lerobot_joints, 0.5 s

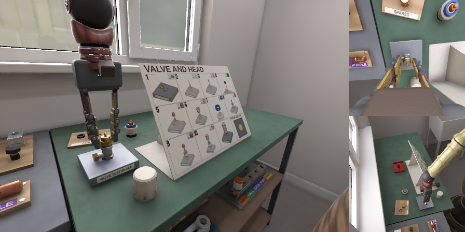R joints 21 22 36 89 0 33 4, 554 -201 868, 0 0 -100, -42 -91 0, 33. Torso joints 249. Base. Camera 241 48 1046, 42 -85 -31, -89 -45 4
{"j1.pos": 21.1, "j2.pos": 22.0, "j3.pos": 35.8, "j4.pos": 88.9, "j5.pos": 0.0, "j6.pos": 33.1, "j7.pos": 3.9, "grip.pos": 25, "t1.pos": 249.4, "forward.pos": 0.0, "left.pos": 0.0, "turn_left.pos": 0.0}

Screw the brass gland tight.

{"j1.pos": 21.3, "j2.pos": 22.1, "j3.pos": 35.8, "j4.pos": 88.9, "j5.pos": 0.3, "j6.pos": 33.2, "j7.pos": -10.4, "grip.pos": 7, "t1.pos": 249.4, "forward.pos": 0.0, "left.pos": -0.1, "turn_left.pos": 0.0}
